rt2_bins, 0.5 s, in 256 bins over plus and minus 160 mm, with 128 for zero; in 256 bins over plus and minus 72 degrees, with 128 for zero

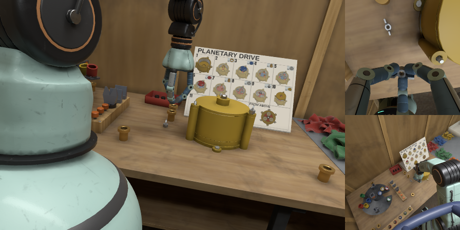R 371 -154 132, 0 0 -100, -68 -73 0, 13, tips 0 -15 146, 11 6 146, -15 9 146. Base. Camera -333 -211 342, 93 7 -35, 12 -99 12

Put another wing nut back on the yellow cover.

0 130 111 146 128 128 94 255 128 128 128 128 128 128 128 128 128 128 128 128
